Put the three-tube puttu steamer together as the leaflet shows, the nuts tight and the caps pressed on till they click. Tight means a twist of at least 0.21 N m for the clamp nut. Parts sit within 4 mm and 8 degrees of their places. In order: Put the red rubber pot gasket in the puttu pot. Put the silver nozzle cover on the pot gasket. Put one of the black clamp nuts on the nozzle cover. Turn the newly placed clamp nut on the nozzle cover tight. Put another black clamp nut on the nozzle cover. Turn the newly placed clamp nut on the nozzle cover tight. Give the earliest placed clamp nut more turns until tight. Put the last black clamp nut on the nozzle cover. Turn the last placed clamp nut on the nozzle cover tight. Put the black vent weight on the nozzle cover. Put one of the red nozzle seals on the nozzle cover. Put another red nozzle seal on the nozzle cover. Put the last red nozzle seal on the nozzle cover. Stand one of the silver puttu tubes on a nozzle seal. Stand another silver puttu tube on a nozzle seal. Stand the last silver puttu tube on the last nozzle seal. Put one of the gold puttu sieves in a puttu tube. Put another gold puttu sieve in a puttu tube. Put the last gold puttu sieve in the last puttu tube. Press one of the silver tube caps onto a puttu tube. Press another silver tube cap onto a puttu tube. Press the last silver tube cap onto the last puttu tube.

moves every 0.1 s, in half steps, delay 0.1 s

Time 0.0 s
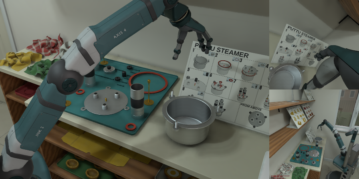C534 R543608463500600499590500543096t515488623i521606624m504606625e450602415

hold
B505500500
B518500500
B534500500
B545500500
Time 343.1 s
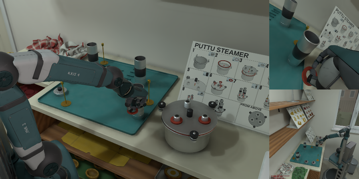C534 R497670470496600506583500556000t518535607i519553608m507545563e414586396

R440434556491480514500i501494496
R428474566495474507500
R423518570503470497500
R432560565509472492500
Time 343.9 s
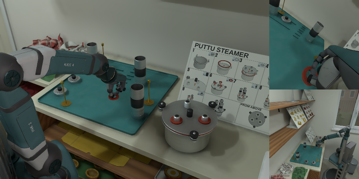C534 R477672490495600504563500577000t518535606i520553608m507545562e418585395

R496602517
R497580508
R497556503
R498528501502500499500
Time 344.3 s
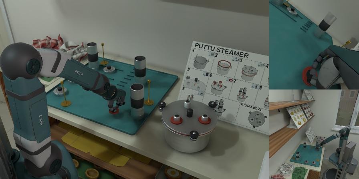C534 R476692493495600506562499579000t518535606i520553608m507545563e426585408

hold
R500502500
hold
hold
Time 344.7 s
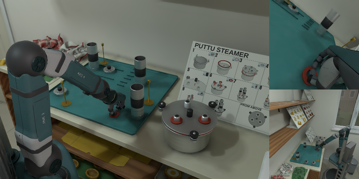C534 R476695493496600506562498579000t518535606i520553608m507545562e428585410

hold
Rt500503498i500497498
Rt500501500i500499500
Rt500498500i500502500
Rt500495500i500505500
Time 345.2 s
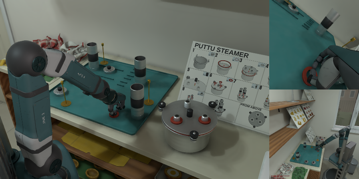C534 R476696493496600506562498579000t517535606i519553608m507545562e428585410

Rt500493501i499510500m500499503
Rt500497500m500499507
Rm500498507
Rm500500506
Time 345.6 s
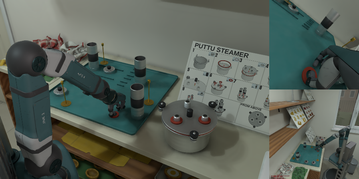C534 R476696493496600506562498579008t517529607i519562608m507544566e428585410

R500492500t500501500m500500505
R500476500i499500499
R500464500
R500464500
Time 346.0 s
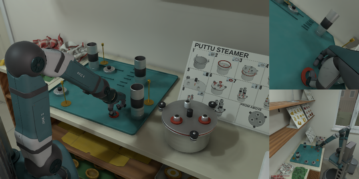C534 R476695493496600506562498579008t517531606i518563608m507543573e427585409

R500474500m500500501
hold
hold
R500500500
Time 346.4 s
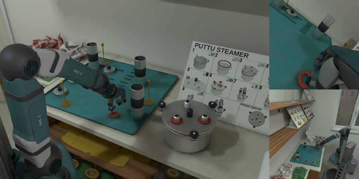C534 R476688493496600506562498579007t518531607i518563607m507543574e425585405

hold
R496500495499496498500t499488500i499512500
R491500489496490495500t497485501i498515500
R487500485493486492500
R487500485495486491500
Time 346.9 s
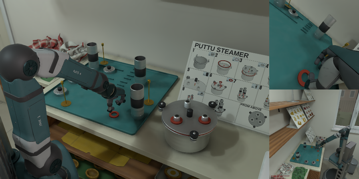C534 R475688492497600505559498581022t516521607i517573608m507543574e424585404

R489500488498490494500t500498500
hold
Rt501499500
hold
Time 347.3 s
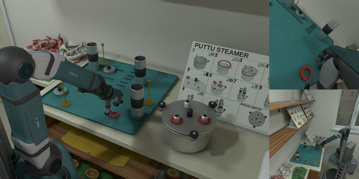C534 R473688490501600503553497585030t515516607i516578608m507543574e422585402

hold
hold
R500518500
R499536498498498501500
